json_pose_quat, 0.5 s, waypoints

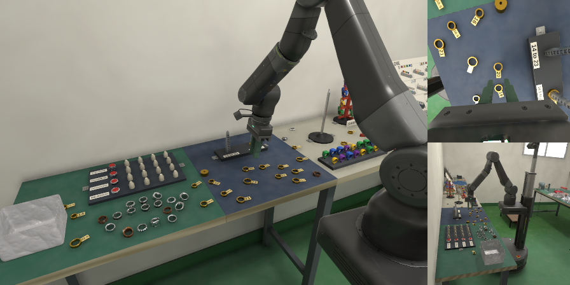R 528 145 872, 0 15 -99, 100 -2 0, 24. Base. Camera -235 500 1358, 86 -23 -47, -27 -96 -3
{"arm": {"position": [0.528, 0.145, 0.872], "rotation": [0.051, -0.711, -0.699, -0.053], "gripper": 0.024}, "base": [0.000, 0.000, 0.000]}

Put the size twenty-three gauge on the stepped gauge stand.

{"arm": {"position": [0.453, 0.172, 0.849], "rotation": [0.020, -0.860, -0.508, -0.042]}}
